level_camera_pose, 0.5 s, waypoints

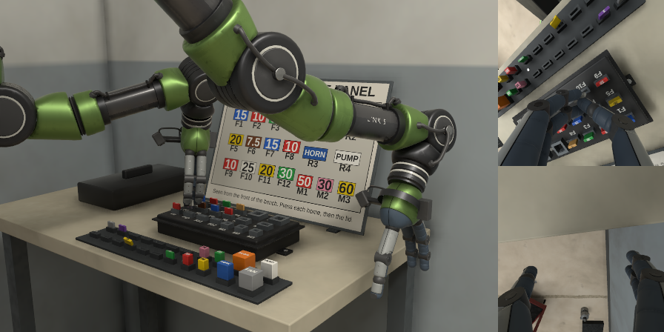R 239 371 844, 0 100 0, 66 0 75, 126, tips 0 -75 146, 12 74 147, -12 74 147. L -116 299 1062, -6 97 -23, -18 21 96, 0, tips 0 3 144, 12 -8 146, -12 -1 143. Base. Camera 376, 0 22 98, 100 1 0
R560593461500600500566500575126t500500500i500500500m500500500 L471575516494597477482521596000t500500500i500500500m500500500 B500500500

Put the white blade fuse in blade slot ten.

L471576516495597478483521596000t500478486i500525486m500514492
